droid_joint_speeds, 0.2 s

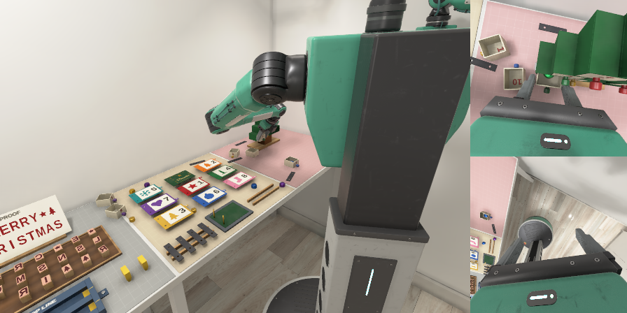R joints 129 58 -108 112 -66 98 -128, 492 -304 1244, 0 0 -100, 0 -100 0, 110. L joints 51 38 -63 86 30 -91 96, 681 343 854, 28 41 -86, 82 -57 0, 55. Torso joints 699. Base. Camera -631 201 1366, 88 20 -43, 20 -98 -6

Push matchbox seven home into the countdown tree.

[0.00, 0.00, 0.00, 0.00, 0.00, 0.00, 0.00, 0.00, -0.04, -0.08, -0.28, 0.32, -0.38, -0.25, 0.43, 0.50, -0.003, 0.000, 0.000, 0.00]
